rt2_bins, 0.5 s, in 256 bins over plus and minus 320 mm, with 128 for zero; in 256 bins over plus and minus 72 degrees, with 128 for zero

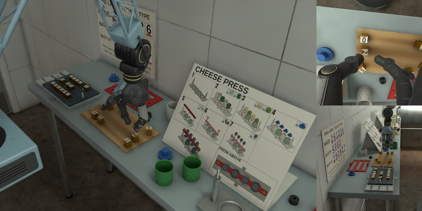R 522 -62 86, 0 6 -100, -1 100 6, 23, tips 0 -24 176, 30 123 159, 0 22 178, -30 125 157. Camera -25 -728 735, 59 58 -56, 71 -71 1

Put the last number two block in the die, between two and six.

0 127 125 123 128 128 127 216 128 128 128 128 128 128 128 128 128 128 128 128
